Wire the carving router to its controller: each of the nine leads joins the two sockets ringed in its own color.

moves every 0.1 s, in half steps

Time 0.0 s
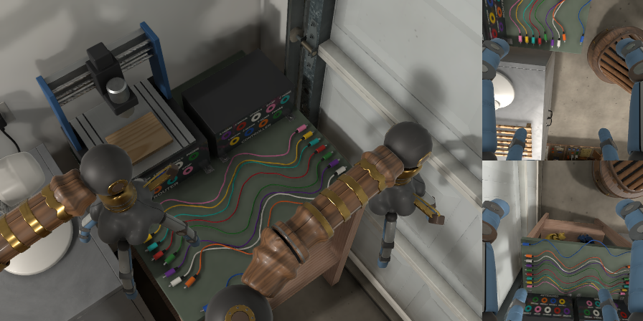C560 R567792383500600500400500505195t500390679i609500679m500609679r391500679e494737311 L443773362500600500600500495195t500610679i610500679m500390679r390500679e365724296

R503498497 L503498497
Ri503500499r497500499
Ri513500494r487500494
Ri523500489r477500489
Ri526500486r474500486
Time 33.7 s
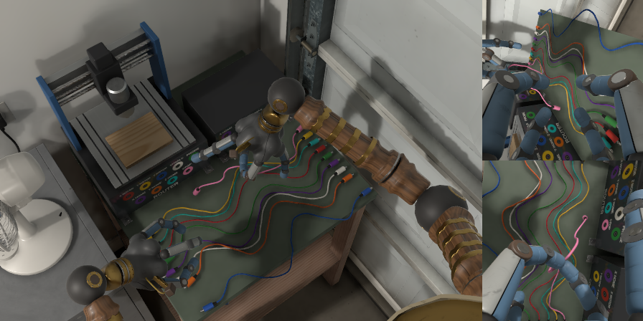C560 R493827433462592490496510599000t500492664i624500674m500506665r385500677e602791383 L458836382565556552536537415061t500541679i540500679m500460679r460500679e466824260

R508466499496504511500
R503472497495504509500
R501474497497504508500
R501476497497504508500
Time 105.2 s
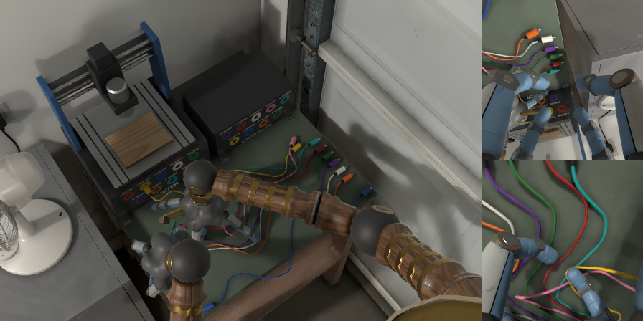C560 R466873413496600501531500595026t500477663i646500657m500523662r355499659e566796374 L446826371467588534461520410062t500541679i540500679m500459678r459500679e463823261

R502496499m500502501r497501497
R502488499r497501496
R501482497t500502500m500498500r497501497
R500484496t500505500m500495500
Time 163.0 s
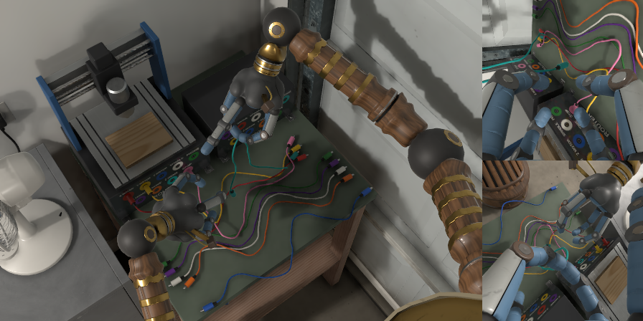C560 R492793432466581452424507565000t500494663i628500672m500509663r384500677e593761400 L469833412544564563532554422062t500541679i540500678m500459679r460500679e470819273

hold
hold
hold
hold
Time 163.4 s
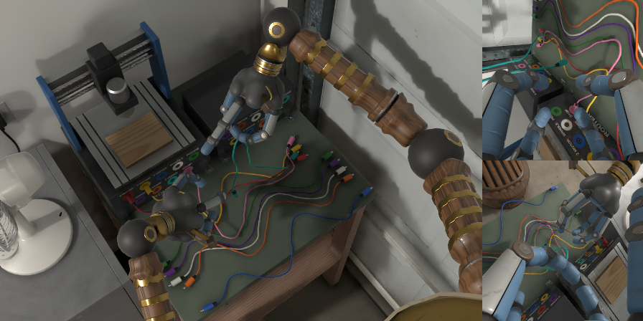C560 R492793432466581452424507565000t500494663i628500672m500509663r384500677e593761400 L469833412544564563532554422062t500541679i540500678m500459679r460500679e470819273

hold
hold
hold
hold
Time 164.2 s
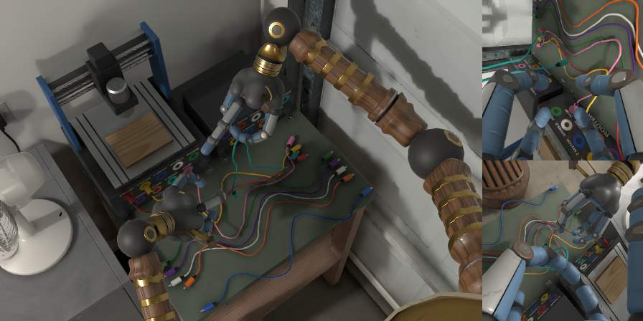C560 R492793432466581452424507565000t500494663i628500672m500509663r384500677e593761400 L469833412544564563532554422062t500541679i540500678m500459679r460500679e470819273

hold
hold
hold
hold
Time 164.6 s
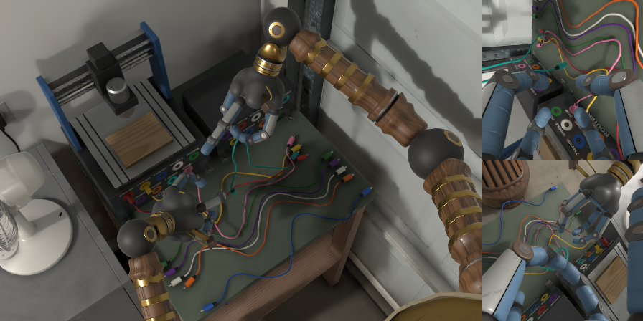C560 R492793432466581452424507565000t500494663i628500672m500509663r384500677e593761400 L469833412544564563532554422062t500541679i540500678m500459679r460500679e470819273

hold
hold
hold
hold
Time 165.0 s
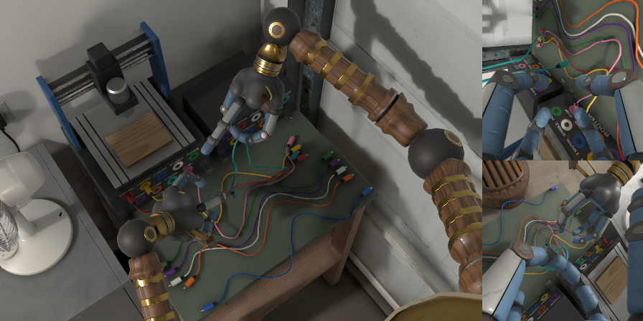C560 R492793432466581452424507565000t500494663i628500672m500509663r384500677e593761400 L469833412544564563532554422062t500541679i540500678m500459679r460500679e470819273

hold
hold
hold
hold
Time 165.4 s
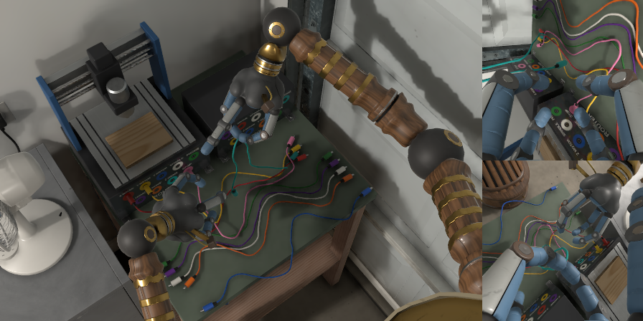C560 R492793432466581452424507565000t500494663i628500672m500509663r384500677e593761400 L469833412544564563532554422062t500541679i540500678m500459679r460500679e470819273

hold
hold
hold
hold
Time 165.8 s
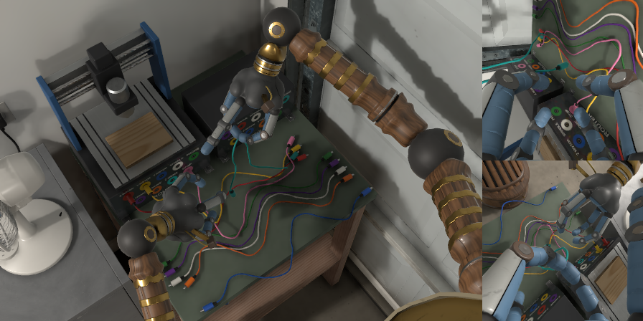C560 R492793432466581452424507565000t500494663i628500672m500509663r384500677e593761400 L469833412544564563532554422062t500541679i540500678m500459679r460500679e470819273

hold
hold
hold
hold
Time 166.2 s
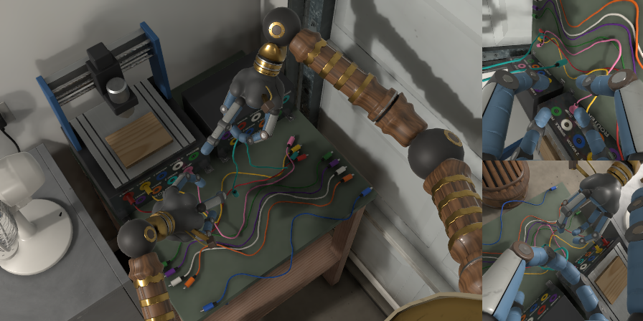C560 R492793432466581452424507565000t500494663i628500672m500509663r384500677e593761400 L469833412544564563532554422062t500541679i540500678m500459679r460500679e470819273

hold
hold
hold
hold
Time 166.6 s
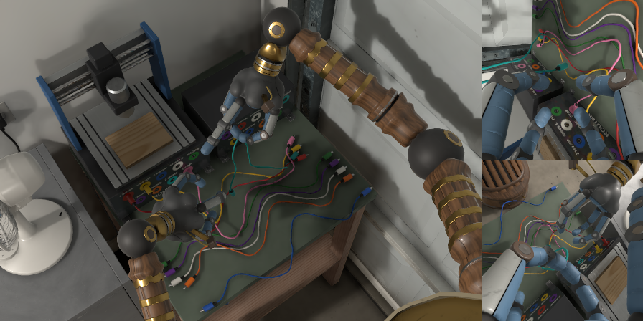C560 R492793432466581452424507565000t500494663i628500672m500509663r384500677e593761400 L469833412544564563532554422062t500541679i540500678m500459679r460500679e470819273

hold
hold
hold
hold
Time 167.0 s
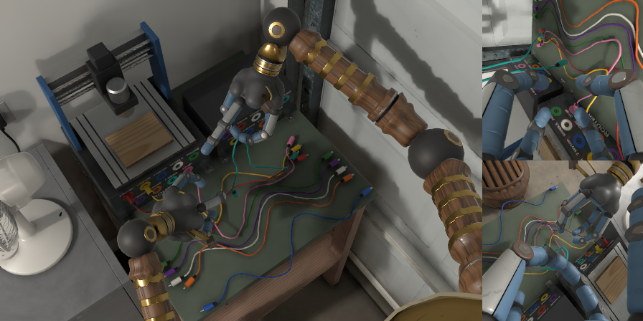C560 R492793432466581452424507565000t500494663i628500672m500509663r384500677e593761400 L469833412544564563532554422062t500541679i540500678m500459679r460500679e470819273

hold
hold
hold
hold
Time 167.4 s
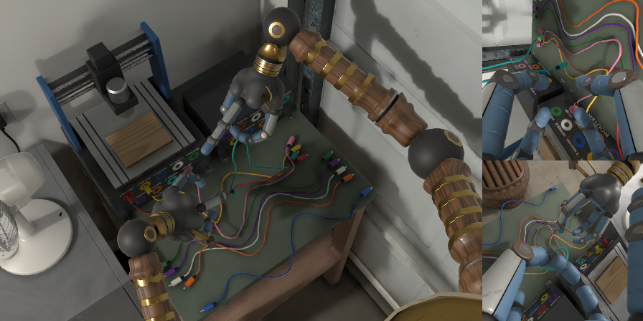C560 R492793432466581452424507565000t500494663i628500672m500509663r384500677e593761400 L469833412544564563532554422062t500541679i540500678m500459679r460500679e470819273

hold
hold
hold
L502502499499500503500
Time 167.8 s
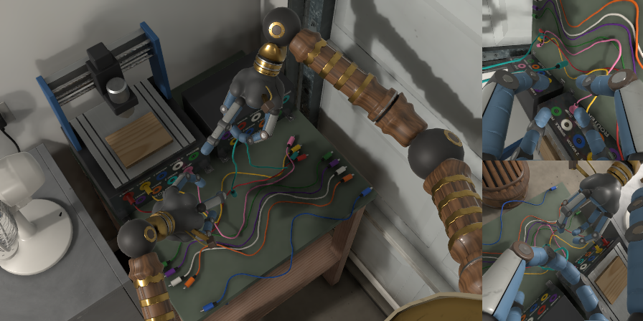C560 R492793432466581452424507565000t500494663i628500672m500509663r384500677e593761400 L469833412544564563532554422062t500541679i540500678m500459679r460500679e470819273

L515520504494508507500
L530538513490516511500
L534542518489516514500
L532538519490514513500
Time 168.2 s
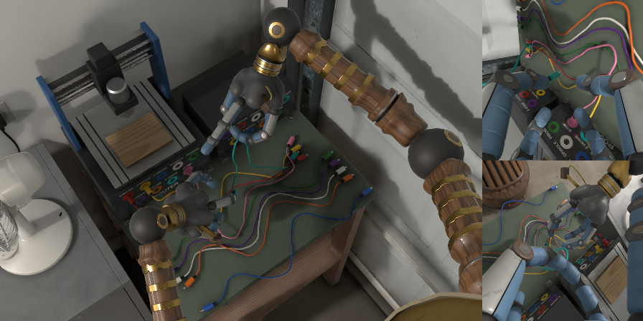C560 R492793432466581452424507565000t500494663i628500672m500509663r384500677e593761400 L475841416544572553519551416062t500541679i540500678m500459679r460500679e469816278

L530530519493510510500
L529520520494508507500t500497500i498500500m500502500r502500500
L525512522t500492500i493500500m500508500r508500500
L526510524497502503500t500488500i489500500m500512500r511500500
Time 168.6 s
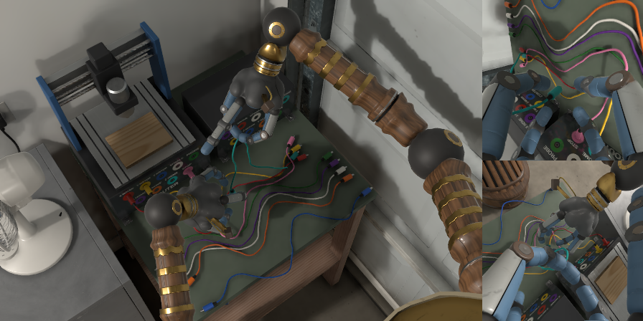C560 R492793432466581452424507565000t500494663i628500672m500509663r384500677e593761400 L481846421543576548513548413052t500535679i537500679m500464679r464500679e469812284

L526510524499502503500t500488500i489500500m500512500r512500500
L525506522499502503500t500488500i488500500m500512500r512500500
L514504511t500488500i488500500m500512500r512500500
Lt500495500i488500500m500511500r511500500
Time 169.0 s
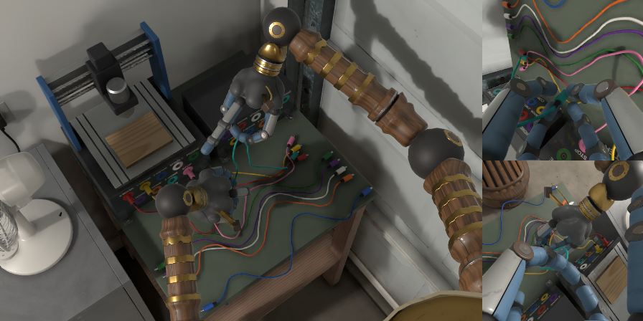C560 R492793432466581452424507565000t500494663i628500672m500509663r384500677e593761400 L485848425543577547511547412022t500519679i522500679m500478680r478500679e470809289

Lt500495500i494500500m500506500r506500500
L500496496t500495500i494500500m500506500r506500500
Lt500495500i494500500m500506500r506500500
Lt500494499m500507499r506500499
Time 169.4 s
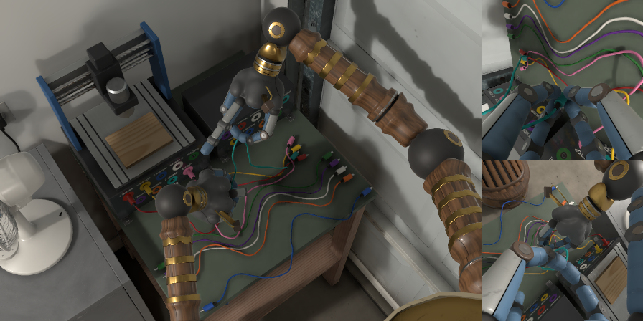C560 R492793432466581452424507565000t500494663i628500672m500509663r384500677e593761400 L485848425543577547511547413012t500516680i516500680m500484681r484500680e471809289

Lt500495497i493500496m500508496r507500496
Lt500487492i482500488m500519487r519500488
Lt500480486i472500479m500530478r529500479
Lt500478485i470500478m500532477r532500477
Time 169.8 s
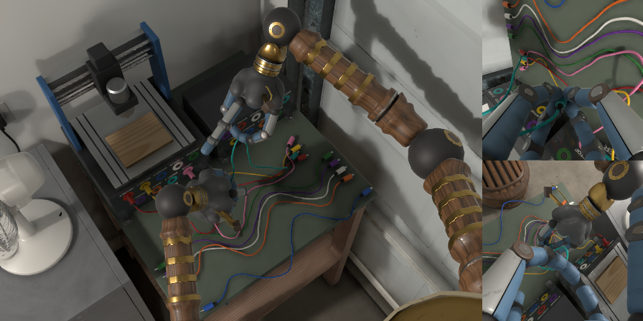C560 R492793432466581452424507565000t500494663i628500672m500509663r384500677e593761400 L486848425543577547511547413008t500514678i514500678m500486678r486500679e471809289

Li471500480m500530479r531500478
hold
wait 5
R498498501499498498500t500506494i503500498m500489491r498500499 L501496497
R498496510497498497500t500496497i505500496m500500495r487500493 L499494498502502504500
